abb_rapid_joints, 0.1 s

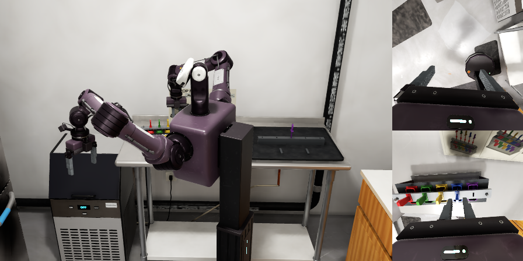R joints -25 126 6 92 -63 32 -15, 455 -440 185, 1 -1 -100, -82 -58 0, 24. L joints -16 138 31 113 -79 40 133, 422 358 284, 1 6 -100, -7 -100 -6, 110. Torso joints 809. Base. Camera -591 1346 1067, 42 -81 -42, -89 -46 0
T_ROB_R: MoveAbsJ [-25.5,125.5,6.3,92.4,-63.2,32.2,-14.7], vmax, fine, tool0;
T_ROB_R: g_MoveTo 24.3;
T_ROB_L: MoveAbsJ [-16.1,138.2,31.3,113.3,-79.3,39.6,132.8], vmax, fine, tool0;
T_ROB_L: g_MoveTo 110.0;
Set_torso [809.1];
Set_base [0.0,0.0,0.0];

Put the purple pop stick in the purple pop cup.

T_ROB_R: MoveAbsJ [-20.3,126.4,1.3,91.8,-64.2,34.9,-28.2], vmax, fine, tool0;
T_ROB_R: g_MoveTo 29.3;
T_ROB_L: MoveAbsJ [-16.3,138.3,31.6,113.3,-79.1,39.8,132.8], vmax, fine, tool0;
Set_base [0.0,0.1,0.0];
